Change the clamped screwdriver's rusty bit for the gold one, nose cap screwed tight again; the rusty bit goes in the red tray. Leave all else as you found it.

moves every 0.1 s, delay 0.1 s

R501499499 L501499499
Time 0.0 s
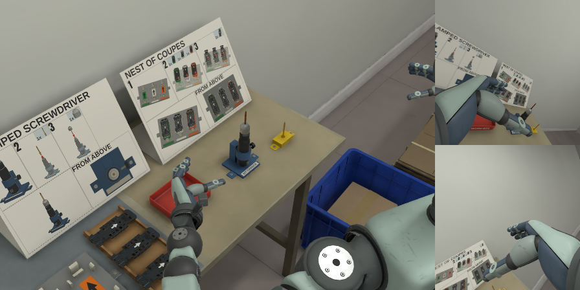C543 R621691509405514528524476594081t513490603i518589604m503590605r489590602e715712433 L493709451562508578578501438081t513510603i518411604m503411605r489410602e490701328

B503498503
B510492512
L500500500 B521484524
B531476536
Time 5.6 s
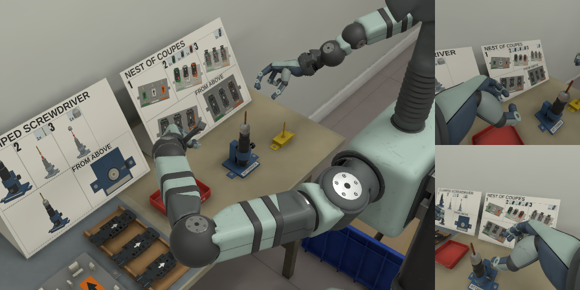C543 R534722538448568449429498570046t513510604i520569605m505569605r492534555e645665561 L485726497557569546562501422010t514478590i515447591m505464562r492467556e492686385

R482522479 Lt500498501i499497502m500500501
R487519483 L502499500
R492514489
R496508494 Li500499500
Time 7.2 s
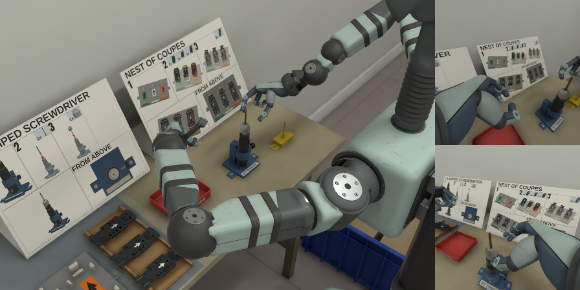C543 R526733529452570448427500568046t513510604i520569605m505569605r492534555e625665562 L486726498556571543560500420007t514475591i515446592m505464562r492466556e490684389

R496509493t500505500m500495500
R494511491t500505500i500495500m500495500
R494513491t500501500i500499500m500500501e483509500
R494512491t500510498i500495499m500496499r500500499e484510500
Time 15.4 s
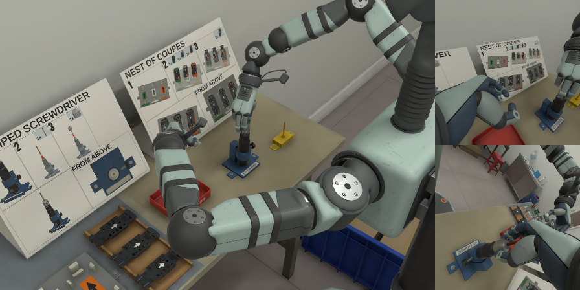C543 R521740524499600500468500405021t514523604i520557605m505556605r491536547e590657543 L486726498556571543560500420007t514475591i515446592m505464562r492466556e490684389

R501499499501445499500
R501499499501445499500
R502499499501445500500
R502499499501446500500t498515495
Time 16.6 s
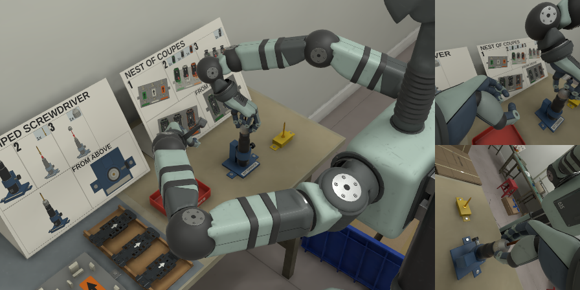C543 R521740524500600500591500459025t513522604i520559605m505559606r491536547e567673522 L486726498556571543560500420007t514475591i515446592m505464562r492466556e490684389

R502499500500552500500t500496500i499505500m500504500
R502498500500554501500i500503500
R502499500500554501500t500497500i500501500r500499503
R502498499500555500500r500498505
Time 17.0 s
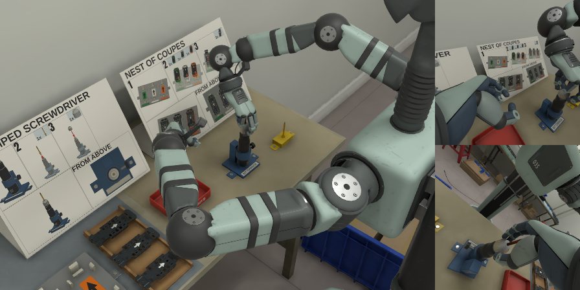C543 R521740524500600500548500412032t513519604i520563605m505562606r491536547e574667532 L486726498556571543560500420007t514475591i515446592m505464562r492466556e491684389

R501499499499555500500r500498505
R501498500499555501500r500499505
R501499500500555501500t500499501e536485522
R501499500500555501500
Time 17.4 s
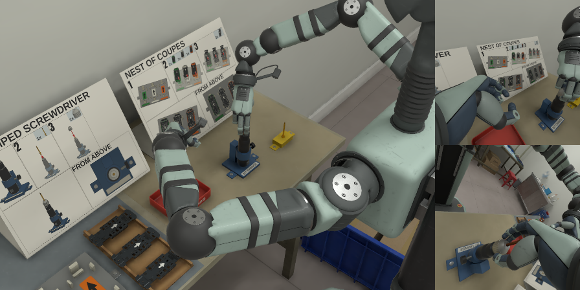C543 R521740524500600500471500404033t513517604i520563605m505563606r492534553e589658543 L486726498556571543560500420007t514475591i515446592m505464562r492466556e491684389

R501499500500555500500r500500501
R501499500500555500500
R501499500500555501500
R501499500500555501500
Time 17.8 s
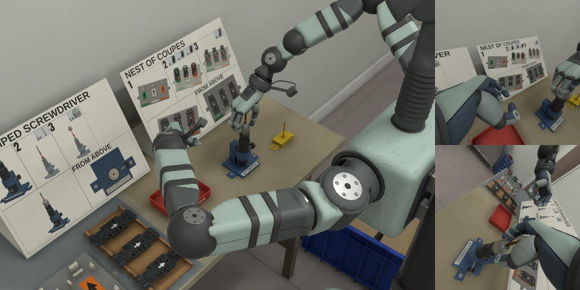C543 R521740524501600500412501453034t513516605i520563605m505563606r492534555e600652546 L486726498556571543560500420007t514475591i515446592m505464562r492466556e491684389

R500500499500555500500
R500500499500555500500e471487462
R500500499500555501500
R500499500500555501500t500503500i500498500m500497500
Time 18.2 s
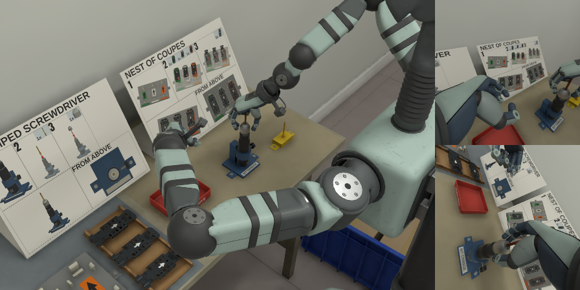C543 R521740524501600500405501530034t513516605i520563605m505563606r492534555e594645535 L486726498556571543560500420007t514475591i515446592m505464562r492466556e490684389

R501499501500552500500t500506500i500495500m500494500
R502500500500547500500t500506500i500495500
R502500500500537500500t500506500i500495500m500494500
R501500500500525501500t500501500i500495500m500494500
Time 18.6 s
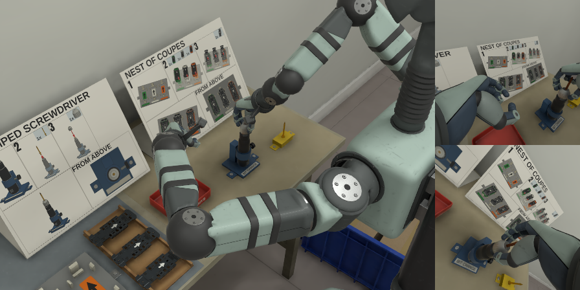C543 R521739524500600500449500586026t513520605i520559605m505558606r492534555e580646517 L486726497556571543560500420007t514475591i515446592m505464562r492466556e490684389

R501500500500513500500i500495500m500499499
R502500500500504500500t501504499i500499500m500497499
Rt501512497i499498499m500495498
Rt502517495i499495498m500491497r500500498
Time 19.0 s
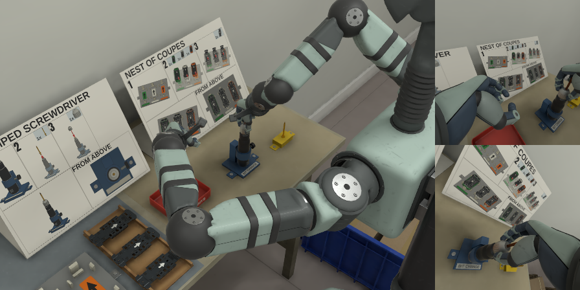C543 R521740524500600500471500596023t512520605i520555606m505557606r492534555e576648512 L486726498556571543560500420007t514475591i515446592m505464562r492466556e490684389

R502499500500497500500t502518495i499493498m500490497
R501499501500485500500t501516495m499490496r500500497
R501499501500471500500t501516496
R502499501500458500500r500500498
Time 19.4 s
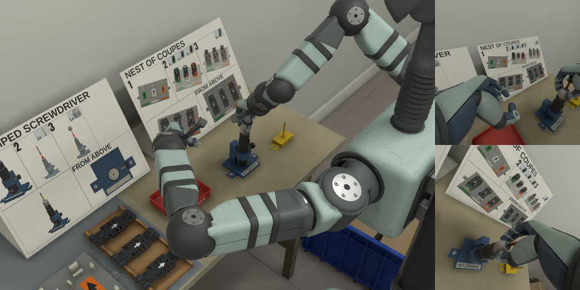C543 R521740524500600500463500593021t513522605i520555605m505556606r492534553e577647514 L486726498556571543560500420007t514475591i515446592m505464562r492466556e490684389

R502499501500450500500t500514496i499495498m500493497r500500498e531494545
R502499500500446501500t500515496i499494498m500492497r500500498
R501499501500445501500t499517495i499493498r500500498
R501498501500445500500t499518495i499492498m500491497r500501498
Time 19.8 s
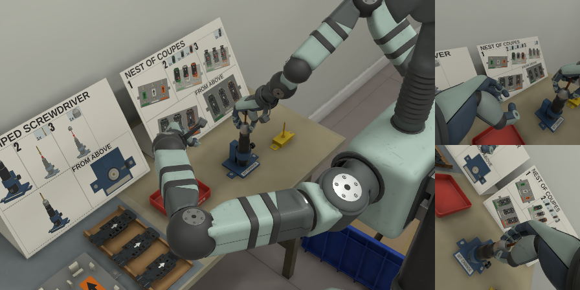C543 R521740524501600500413500549021t514522605i520556605m505556605r492534550e590644530 L486726498556571543560500420007t514475591i515446592m505464562r492466556e490684389

R501498501500446500500t499519494m500490497r500501498
R500498501500446501500
R500498501500445501500m500490496r500501499
R500498501500445500500
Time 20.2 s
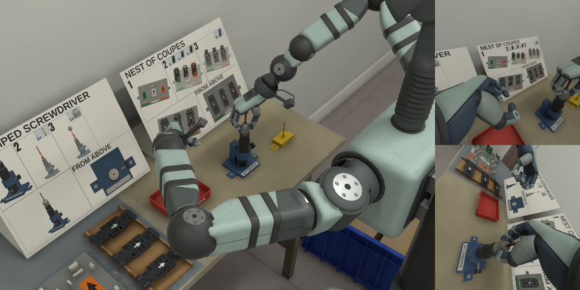C543 R521740524501600501403501474021t514522605i520555605m505556606r492535548e601650545 L486726498556571543560500420007t514475591i515446592m505464562r492466556e490684389

R500499501500445500500
R500499501500445500500
R500498500500445500500
R500499500500444500500
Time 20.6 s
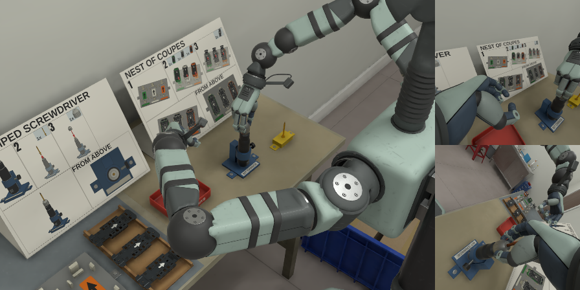C543 R521740524500600500450500414021t514522605i520556605m505556606r492535548e594656545 L486726498556571543560500420007t514475591i515446592m505464562r492466556e490684389

R500499500500445500500
R501499500501445500500t497518494r500501499
R501499500501445500500
R501499500501446499500
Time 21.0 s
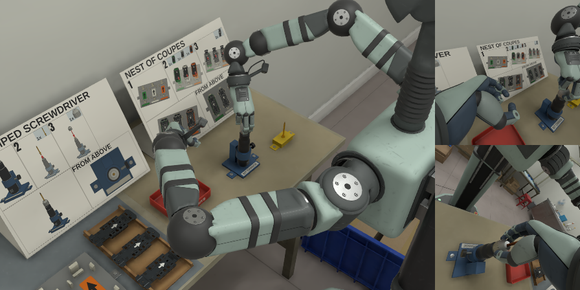C543 R521739524499600500535500406021t513523605i520556605m505556606r492536547e575666533 L486726498556571543560500420007t514475591i515446592m505464562r492466556e491684389

R501499500501446499500e472523466
R501499499501450500500
R501499499501457500500t499513496i499494498m500491497
R501499499501468499500t500505499i500498499m500497499
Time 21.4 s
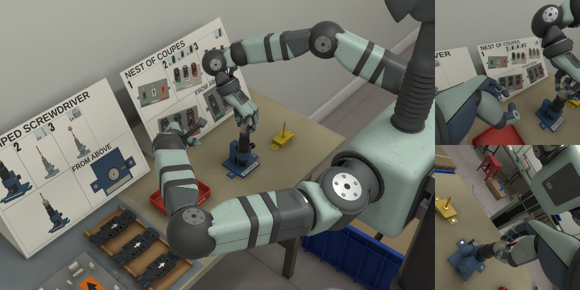C543 R521739524499600500585500447021t512523605i520556605m505557606r492536547e568671523 L486726498556571543560500420007t514475591i515446592m505464562r492466556e491684389

R501499499501482499500t501500500i500501500m500501500
R501499499500500500500t500499500
R502499499500516500500i500501500m500501500
R502500500500533500500t499499500
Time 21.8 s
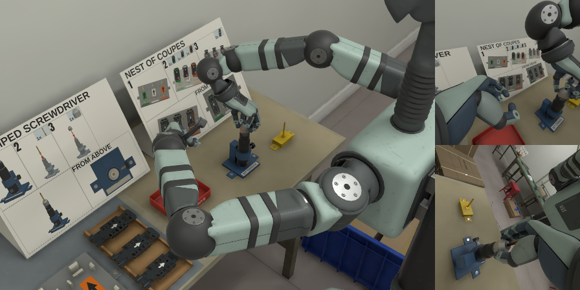C543 R521739524500600500596500472024t513522605i520558605m505559606r492536547e565673519 L486726498556571543560500420007t514475591i515446592m505464562r492466556e490684389

R502500500500545500500t499497500i500502500m500502500
R502499500500552500500t500494500i499506500m500505500r500499502
R502498500500554500500t500495500m500504499r500498505
R502498500500555500500i500503500r500498506
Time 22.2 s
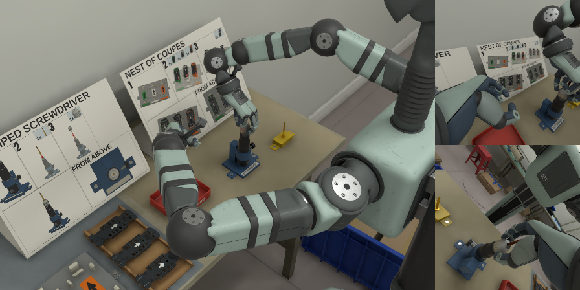C543 R521740524500600500565500424030t512519605i520561605m505561606r492536547e571669528 L486726498556571543560500420007t514475591i515446592m505464562r492466556e490684389

R502498500500555500500i500499500r500499505
R502499500500555501500t501500500i500499500r500499504
R501499500500555501500e538484527
R501499500500554501500
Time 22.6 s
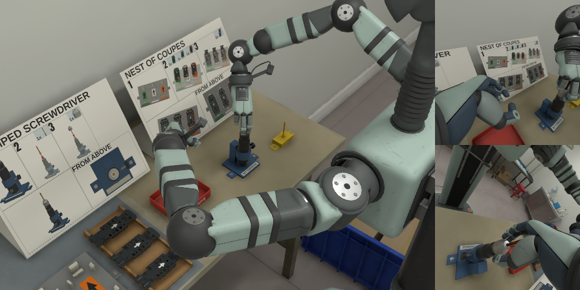C543 R521739524500600501490501400035t512516605i520563605m506563605r492534554e585660540 L486726498556571543560500420007t514475591i515446592m505464562r492466556e491684389

R501499500500554500500
R501499500500555501500
R501499499500556501500
R501499499500555501500
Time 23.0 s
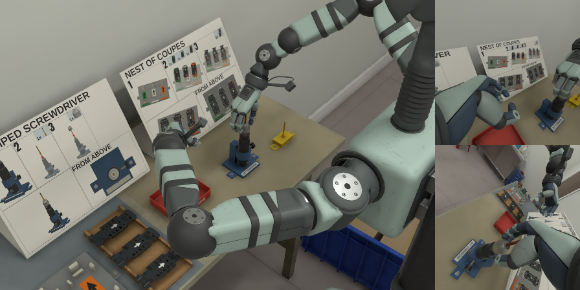C543 R521739524501600501423501436035t513516605i520563605m506563605r492533555e599653547 L486726498556571543560500420007t514475591i515446592m505464562r492466556e491684389

R501499500499555500500e494486484
R500500500499555500500
R500500500500556501500
R500499499501555501500
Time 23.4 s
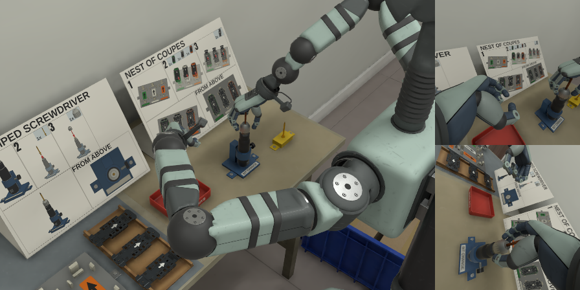C543 R521740524501600500402501521034t513516605i520563605m506563605r492533555e594645536 L486726498556571543560500420007t514475591i515446592m505464562r492466556e490684389

R501499499500554500500t500502500i500498500m500498500
R501499500500552500500t500506500i500495500m500495500
R501500501500548500500e468513462
R501501500500537500500t500505500i500495500m500495500
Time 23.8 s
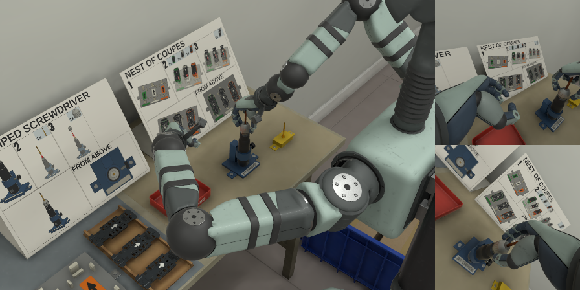C543 R521739524500600500436500577030t513518605i520561605m505561605r492533555e583644521 L486726497556571543560500420007t514475591i515446592m505464562r492466556e490684389

R502500500500525500500t500500499i500495500m500495500
R502500501500513500500i500495500m500495500
R502500500t501506499i500499499m500499499
Rt501513497i499497498m500497498r500501498
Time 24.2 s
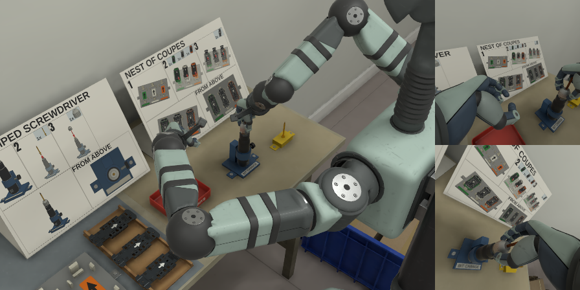C543 R521739524500600500470500595024t512519604i520556606m506556606r492533555e576648513 L486726498556571543560500420007t514475591i515446592m505464562r492466556e490684389

Rt502519495i499494498m499494497r500500497
R502499500500497500500m499492497
R502499501500485500500i499492498r500500498
R502499501500471501500t501515496r500500498
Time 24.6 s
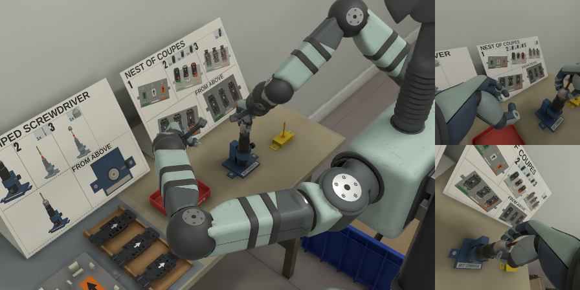C543 R521739524500600500467500594021t513523604i520556605m505557605r492534552e577647514 L486726498556571543560500420007t514475591i515446592m505464562r492466556e490684389

R502499501500458501500r500500498
R502498500500450500500r500500498
R502498500500446500500
R501499501500445500500t499516495r500501498e536509553
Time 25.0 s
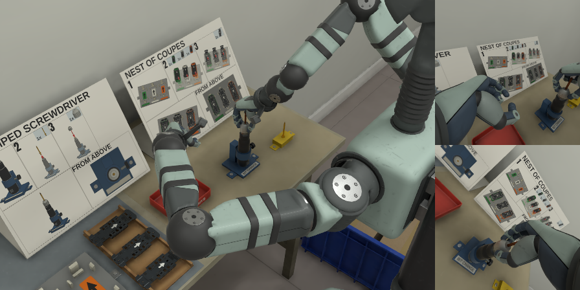C543 R521739524501600500424500566021t514523604i520556605m505556605r492534550e586644525 L486726498556571543560500420007t514475591i515446592m505464562r492466556e490684389

R501498501500445501500
R501498501500445501500
R500498501500445501500
R500498501500445501500t498515495r500501499
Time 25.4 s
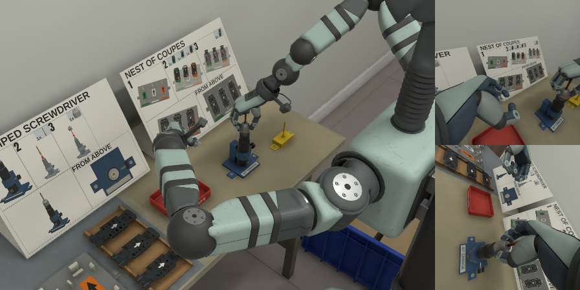C543 R521739524501600501401501483021t514523604i520556605m505556605r492535548e601650545 L486726498556571543560500420007t514475591i515446592m505464562r492466556e490684389

R500498501500445501500
R500498500500445500500
R500498500500445500500
R500498500500445500500
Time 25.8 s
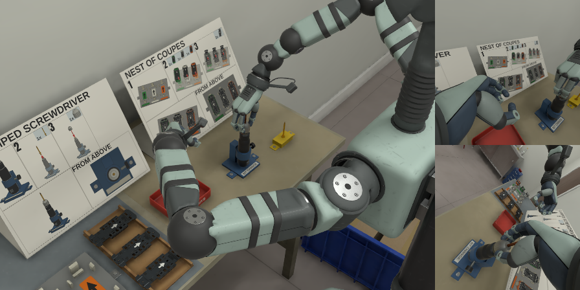C543 R522739524500600501434501425021t513523604i520556605m505556605r492536547e597654546 L486726498556571543560500420007t514475591i515446592m505464562r492466556e491684389

R500498500500445500500
R500499500500444500500
R500499499500444500500
R500499499500445500500
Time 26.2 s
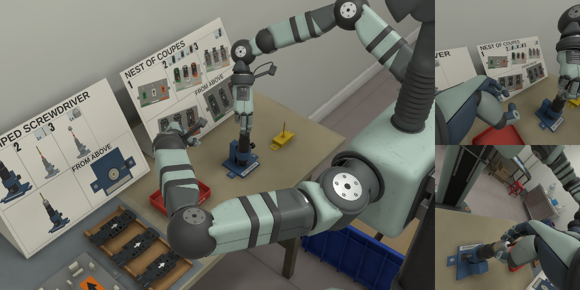C543 R521739524500600500516500401021t513523604i520556605m505556605r492536547e579664536 L486726498556571543560500420007t514475591i515446592m505464562r492466556e491684389

R500499499500445500500
R501499499501446500500e472521465
R501499498501450500500
R501499498500456500500t498511497i499494498m500494498
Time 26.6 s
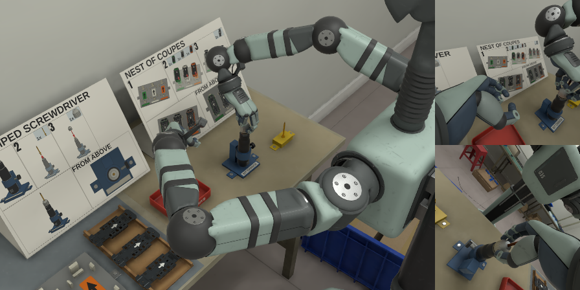C543 R521739524500600500574500433021t513523604i520556605m505557605r492536547e570670526 L486726498556571543560500420007t514475591i515446592m505464562r492466556e491684389

R502499498500468500500t499504499i500498499m500498499
R502499498501481500500t501500500i500501500m500501500
R502499498501499500500t501500500
R502499499500516500500t499500500i500501500m500501500
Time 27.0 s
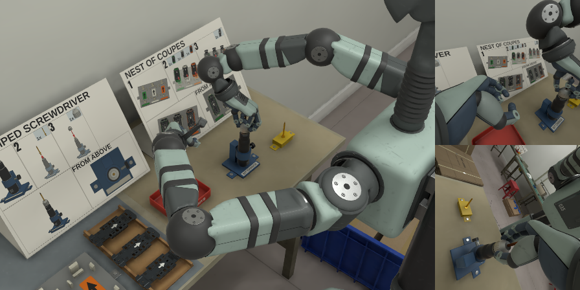C543 R521739524500600500597500474023t514521604i520557605m505557605r492536547e565672518 L486726498556571543560500420007t514475591i515446592m505464562r492466556e491684389

R502499500500533500500t499500500i500501500m500501500
R502499501500545500500t499498500i500503500m500503500
R502499501500552500500t499496499i500504500m500504500
R502499500499554500500t500497500m500503500
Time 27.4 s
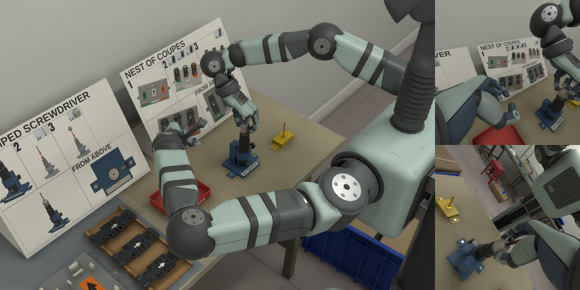C543 R521739524500600501578500437026t513520604i520559605m505559605r492536547e569670525 L486726498556571543560500420007t514475591i515446592m505464562r492466556e490684389

R502498499499555501500t500497500r500499504
R502498499500554501500m500501500r500498505
R501498500500555500500r500498505
R501499500500555500500r500499504e538486528
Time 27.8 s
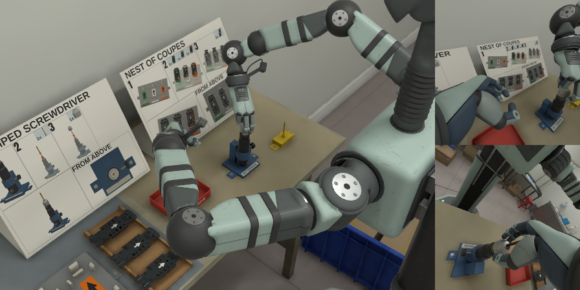C543 R521739524500600500511500401033t513517604i520562605m505562605r492534550e582661538 L486726498556571543560500420007t514475591i515446592m505464562r492466556e491684389

R501499500500555501500r500500503
R502499500500554501500t499500500
R501499500499554501500
R501499500500555500500r500500501
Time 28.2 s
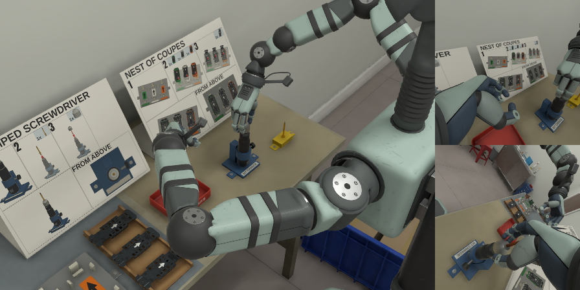C543 R521739524500600500429501429034t513516604i520562605m505562605r492534555e600654548 L486726498556571543560500420007t514475591i515446592m505464562r492466556e491684389

R500499500500555500500
R500500500500555501500
R500500499500555501500
R501499500500555500500
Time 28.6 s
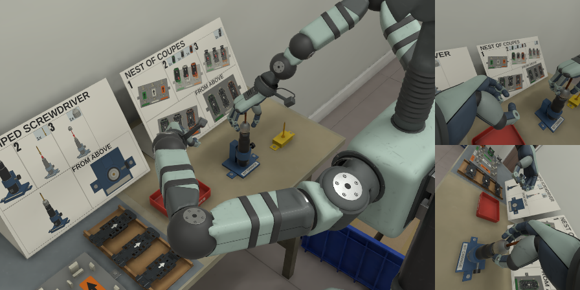C543 R521739524501600500400501501034t512516604i520562605m505562605r492534556e598647540 L486726498556571543560500420007t514475591i515446592m505464562r492466556e490684389

R501499500500555500500e464491455
R501500499500555501500t500501500i500499500m501499500
R500500499500553501500t500504500i500496500m501496500
R501500500500547500500
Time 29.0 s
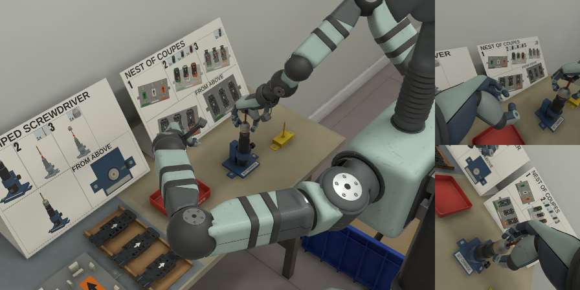C543 R521739524500600500423500564033t512516604i520562605m505562605r492534556e587644527 L486726498556571543560500420007t514475591i515446592m505464562r492466556e490684389

R502500500500537500500t500504500i500496500m500495500
R502500501500525500500t500503500i500496500m500495500
R502500500500512500500t500503500i500496500m499500500
Rt500499500i499501500m500499500
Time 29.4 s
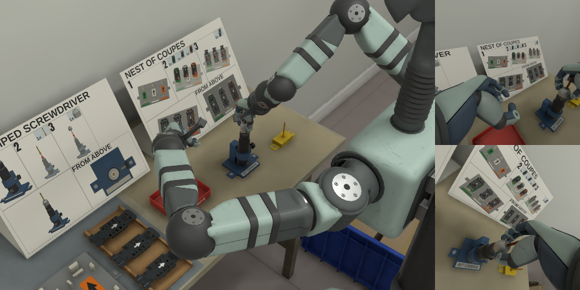C543 R521739524500600500469500595024t512521604i520557605m506557605r492534556e576648513 L486726498556571543560500420007t514475591i515446592m505464562r492466556e490684389

Rt501506499i499499500m500497499r500500499
Rt501511498i499495499m500494498r500500497
R501499500500498500500t501510498
R501499500500486500500m499494498r500500497
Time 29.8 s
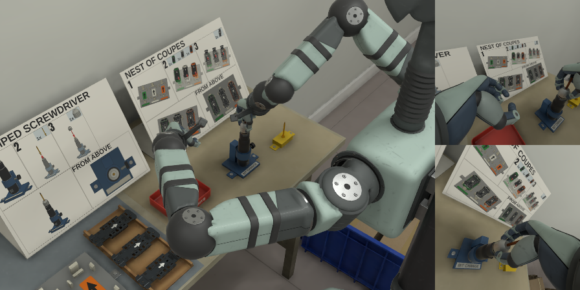C543 R521739524500600501470500595022t512523604i520557605m506557605r492534554e576648513 L486726498556571543560500420007t514475591i515446592m505464562r492466556e490684389

R501499501500471501500t501511497i499493498m499492498r500500498
R501499501499457501500r500500498
R501499501499450500500t501512497r500500498e533495547
R501499501500446500500t500513497m501494498r500500498
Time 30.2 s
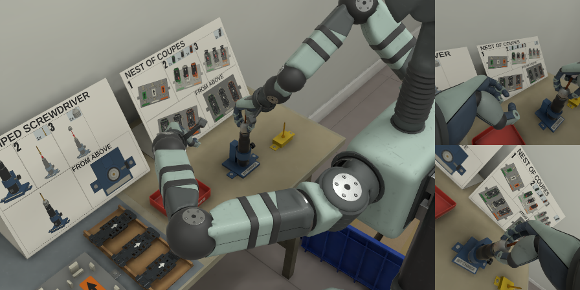C543 R521739524500600500431500572021t513522604i520556605m504556605r492534551e583645521 L486726498556571543560500420007t514475591i515446592m505464562r492466556e490684389

R501499501501446500500r500501498
R501498500501445501500t500515496i499494499r500501498
R501498500500445501500t500517495i499493498m500493497
R501498500500445500500r500501499
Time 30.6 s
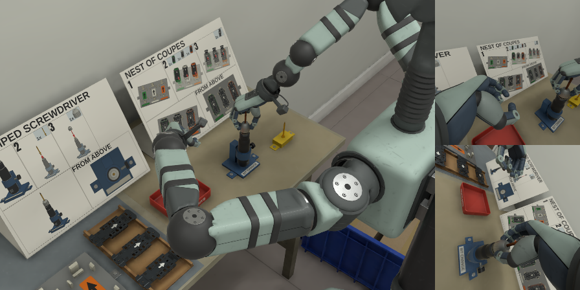C543 R521739524500600501400500503021t513522604i520556605m505555605r492535548e598647540 L486726498556571543560500420007t514475591i515446592m505464562r492466556e490684389

R500499500500445500500r500501499
R500498500500445500500
R501498500500445500500
R501499500500445500500
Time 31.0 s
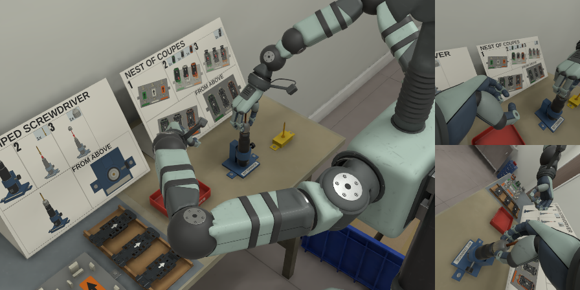C543 R521739524500600500427500432021t514522604i520556605m505555605r492536547e600653547 L486726498556571543560500420007t514475591i515446592m505464562r492466556e491684389

R501499500500445500500
R501499500500445500500
R501499500501445499500t498516495i498492498r500501499
R501499500501445499500
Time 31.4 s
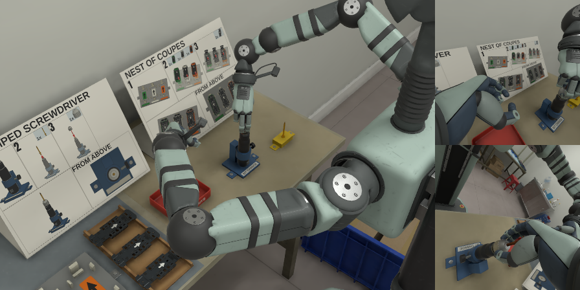C543 R521739524499600500497500400020t514523604i520556605m505556605r492536547e587659542 L486726498556571543560500420007t514475591i515446592m505464562r492466556e491684389

R501499499501445499500
R501499499501445500500
R502499499501446500500e472520465
R502499499501450499500
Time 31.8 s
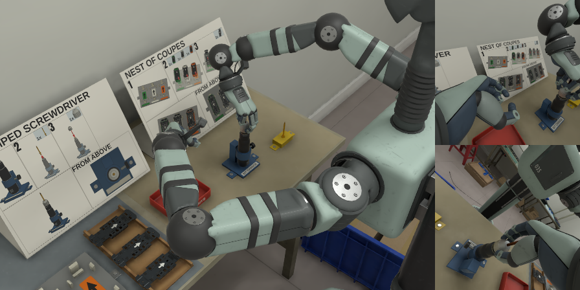C543 R521739524499600500575501434021t513523604i520557605m505557605r492536546e570669526 L486726498556571543560500420007t514475591i515446592m505464562r492466556e490684389

R501499499501457499500t499511497i499493498m500493498
R502499499501469500500t500504499i500498499m500498499
R502499500501482500500t501500500i500501500m500501500
R502500500501500500500t500499500
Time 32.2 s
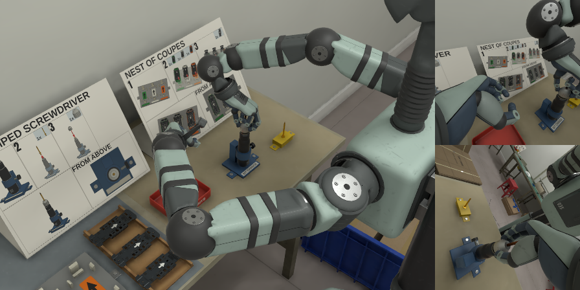C543 R521738524499600500596500473022t513522604i520557605m505557605r492536546e566672519 L486726498556571543560500420007t514475591i515446592m505464562r492466556e490684389

R502500500500517500500i500501500m500501500
R502500500500534500500t500499500i500501500m500501500
R502500500500545500500t500497500i500503500m500503500
R502499500500551500500t500494500i500505500m500504500r500499503
